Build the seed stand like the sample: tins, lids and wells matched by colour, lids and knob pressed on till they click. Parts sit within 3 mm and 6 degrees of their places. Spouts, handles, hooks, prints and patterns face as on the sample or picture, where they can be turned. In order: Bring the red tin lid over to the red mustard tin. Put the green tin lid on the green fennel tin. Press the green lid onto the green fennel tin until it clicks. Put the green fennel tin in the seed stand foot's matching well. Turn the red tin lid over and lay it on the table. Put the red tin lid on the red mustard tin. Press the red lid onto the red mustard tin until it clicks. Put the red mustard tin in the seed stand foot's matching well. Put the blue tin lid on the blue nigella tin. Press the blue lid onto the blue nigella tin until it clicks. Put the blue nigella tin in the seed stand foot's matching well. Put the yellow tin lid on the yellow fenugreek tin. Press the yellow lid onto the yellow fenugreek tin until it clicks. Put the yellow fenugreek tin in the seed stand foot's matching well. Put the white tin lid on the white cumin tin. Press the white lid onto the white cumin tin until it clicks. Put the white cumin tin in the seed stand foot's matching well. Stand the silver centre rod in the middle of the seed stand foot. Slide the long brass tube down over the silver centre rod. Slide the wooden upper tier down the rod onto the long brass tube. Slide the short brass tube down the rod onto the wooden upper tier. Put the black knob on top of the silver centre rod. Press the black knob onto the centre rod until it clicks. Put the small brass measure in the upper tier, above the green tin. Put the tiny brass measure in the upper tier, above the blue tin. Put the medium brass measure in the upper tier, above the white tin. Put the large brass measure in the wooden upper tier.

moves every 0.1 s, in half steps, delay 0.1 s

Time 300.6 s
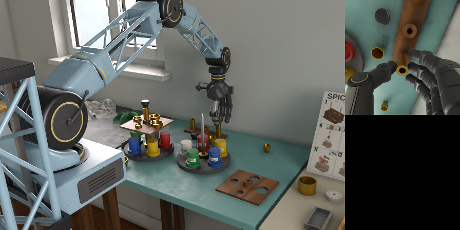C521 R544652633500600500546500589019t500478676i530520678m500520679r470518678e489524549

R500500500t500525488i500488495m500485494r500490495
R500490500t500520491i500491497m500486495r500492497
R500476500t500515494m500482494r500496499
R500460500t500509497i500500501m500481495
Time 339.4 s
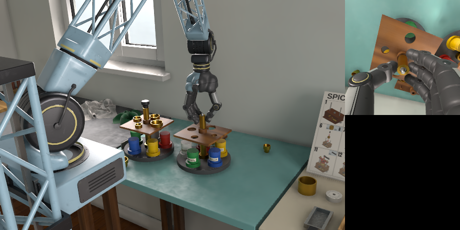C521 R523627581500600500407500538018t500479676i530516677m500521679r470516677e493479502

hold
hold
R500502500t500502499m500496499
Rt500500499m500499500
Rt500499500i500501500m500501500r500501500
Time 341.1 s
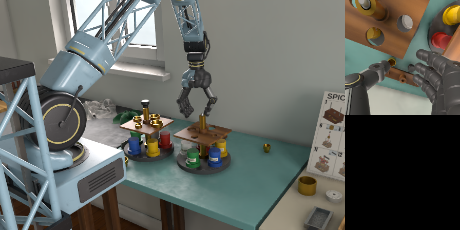C521 R519634611500600499406500534051t500462676i530536678m500536678r470536678e495493520

R489594593
R491592579502496499500
R493584562
R497564538
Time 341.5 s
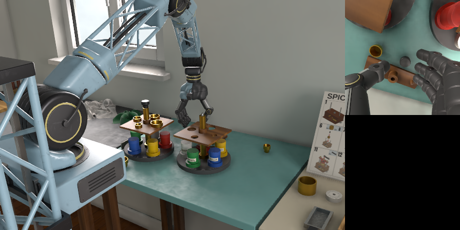C521 R517653629499600499405500530051t500461676i530536678m500536678r470536678e496513538

R499544518
R499520506504498499500
R500506500
R502500499
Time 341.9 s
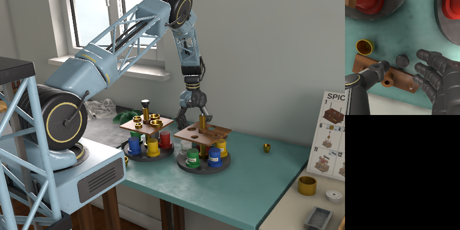C521 R517660633500600500404500530051t500461676i530536678m500536678r470536678e496522543

R500500500500500500500
R500500500
R500504500t500502500i500498500m500498500r500498500
R499522498t500506500i500494500m500494500r500494500
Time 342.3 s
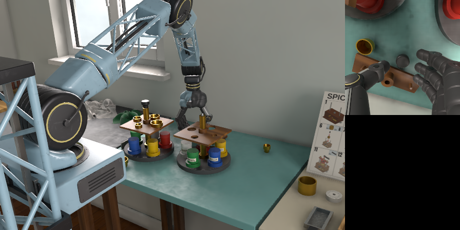C521 R517661633500600500404500530051t500462676i530536678m500536678r470536678e496522543

R499538498t500509500i500491500m500491500r500491500
R499538498t500511500i500489500m500489500r500489500
R500524500t500505498i500497499m500497499r500497499
Rt500516495i500492498m500492498r500492498
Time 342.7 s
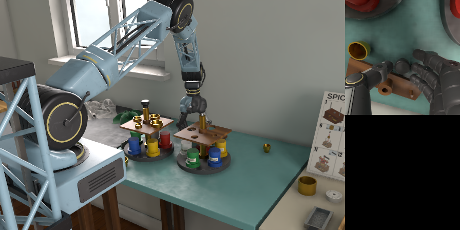C521 R516667633500600500404500530033t500470676i530527678m500527678r470527678e497525545

R502504499t500502500i500498500m500498500r500498500
Rt500503500i500498500m500498500r500498500
Rt500511497i500495499m500490498r500495499
Rt500522491i500489496m500485495r500489496
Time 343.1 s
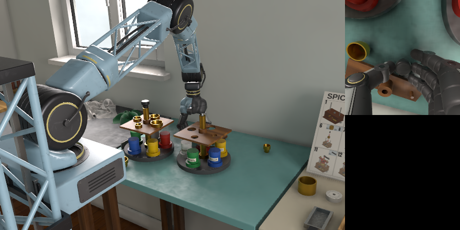C521 R517668633500600500404500530030t500474675i530524678m500527678r470524678e497526545

R500498500t500520492i500491497m500486496r500491497
R500488500t500517494i500493498m500484495r500493498
R500470497t500510497i500499500m500484496r500499500
R501440489t500505499i500502501m500485496r500502501
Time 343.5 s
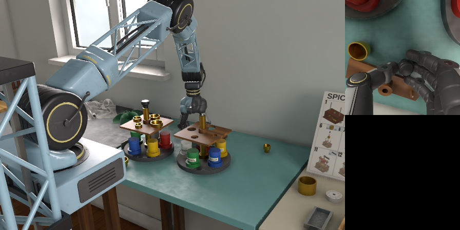C521 R517666633500600500404500530027t500481673i530514674m500531679r470514674e497526545

R503414478t500501500i500504502m500486497r500504502
R505396461t500500501i500505502m500488497r500505502
R507390444t500499501i500505502m500490498r500505502
R511390430t500499500i500504501m500492498r500504501
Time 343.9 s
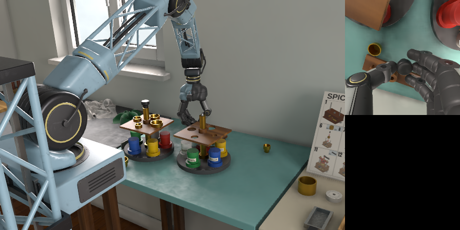C521 R517646625500600501404500530028t500476675i530519676m500528679r470518676e496508534

R512394422i500503501r500503501
R512402412t500500499i500503501m500494499r500503501
R514410405t500501500
R516418398t500504499i500501500m500494498r500501500
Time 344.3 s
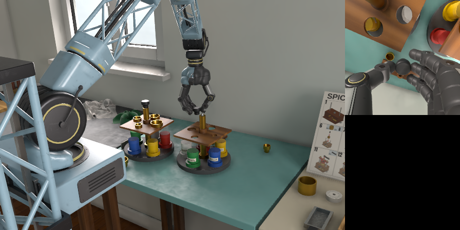C521 R519628611501600501404500530029t500474676i530522678m500526679r470522678e494493522

R515428396t500506499i500498500m500493498r500498500
R514444402
R513462413
R508484440
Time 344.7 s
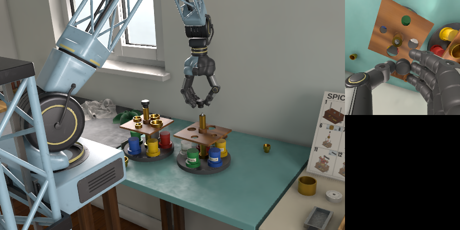C521 R523613588501600501404500530028t500474676i530520678m500526679r470520678e489476500

R505500465t500503499i500501500m500494498r500501500
R502506486t500502499
Ri500502500m500495499r500502500
Rt500501500m500496499
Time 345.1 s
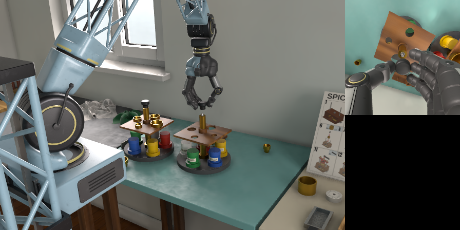C521 R523614584500600500404500530029t500474676i530521678m500526678r470521678e489474498

R500500500
Rt500504499m500494499
R499502496i500499500r500499500
R497504490
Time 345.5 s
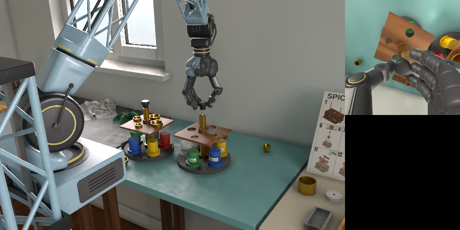C521 R523614583500600500404500530029t500473676i530522678m500526679r470522678e489474498

R497506487
R497506487t500503499m500495498
R498508491i500501500r500501500
R499510496t500502499m500496498
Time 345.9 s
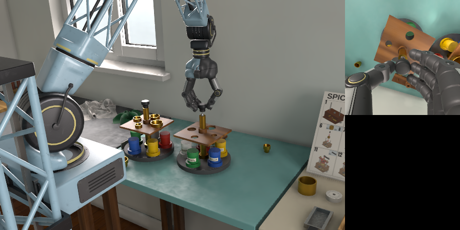C521 R523615581500600500404500530029t500473676i530521678m500526679r470521678e489474497

R500514500m500496499
R500514500t500503499
R500512500t500505499i500499500m500494499r500499500
R500510500t500507498i500498499m500493498r500498499
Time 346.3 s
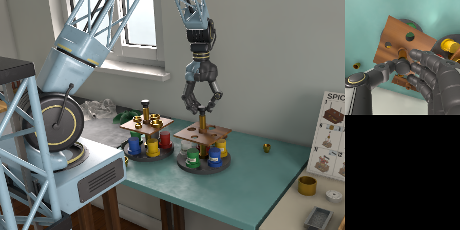C521 R523618581500600500405500530029t500473676i530522678m500526678r470522678e490475498

R500508500
hold
Rt500505499m500494498
Rt500504499m500493498
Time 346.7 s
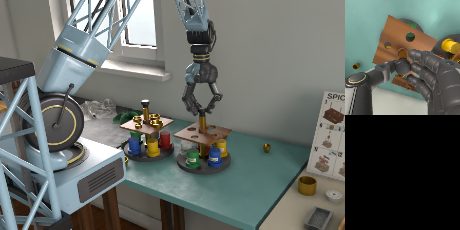C521 R523619581500600500404500530028t500474676i530520677m500526678r470520677e490475498

Rt500503499m500495498
R500502500t500501500m500498500
Rt500499500m500501500
Ri500501500r500501500
R500498500t500499500i500502500m500501500r500502500
R500488500t500499500m500501500
R498476501t500496500i500504500m500503500r500504500
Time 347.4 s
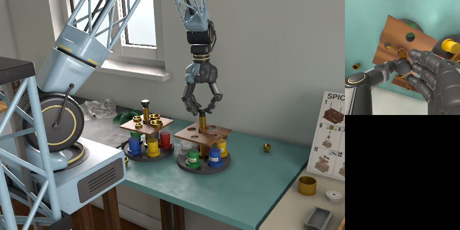C521 R523619581500600500404500530032t500473676i530521677m500528679r470521677e490475498

R494466502t500493500i500508501m500506500r500508501
R490466503t500490500i500512501m500508500r500512501
R473478508t500488500i500514501m500510500r500514501
R459492512t500491500m500506500
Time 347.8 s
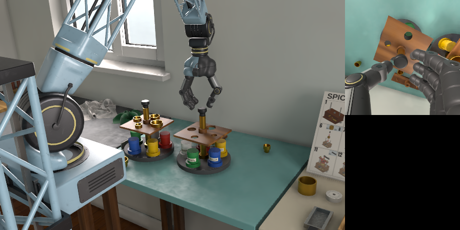C521 R521612581500600500404500530045t500466676i530530678m500534679r470530678e488473496

R451500516
R456502512i500503500r500503500
R472508507
R488516502
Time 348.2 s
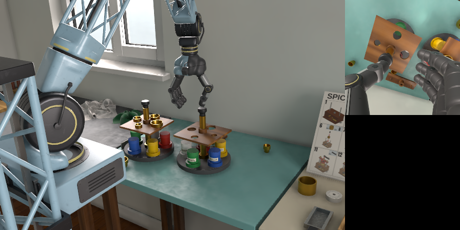C521 R512612584500600500404500530056t500459676i530538678m500539679r470538678e484471498

R497522500
R502524499
R502532499
R500538500
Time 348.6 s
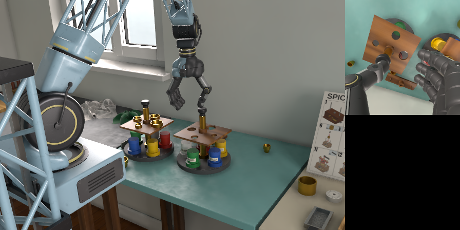C521 R512614584502600500405502530055t500460675i530539678m500539679r470539678e483471500

R499536498499500506500
Rt500496502
Rt500495503
hold
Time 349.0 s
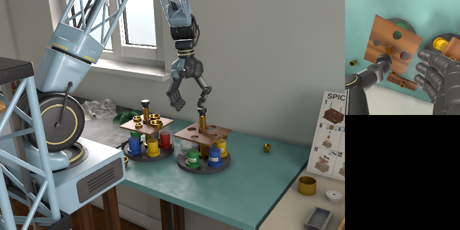C521 R512615585505600499405505530054t500461674i530539678m500539679r470539678e482471501

Rt500495504
hold
Rt500496504
Rt500498503
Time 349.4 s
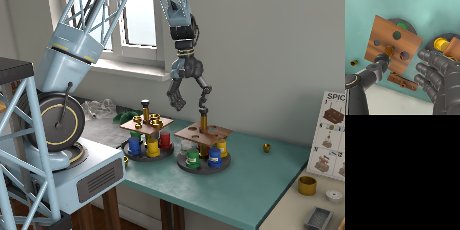C521 R512615584506600499405506530059t500457676i530539678m500539679r470539678e482471501

hold
Rt500503502
Rt500505501
Rt500506501
Rt500508501
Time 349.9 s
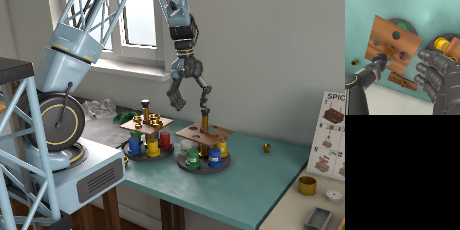C521 R512614584507600498405507530063t500453677i530539678m500539679r470539678e481471502

R498526497t500509500
R498514497t500509500
R499498498t500509500
R500480500
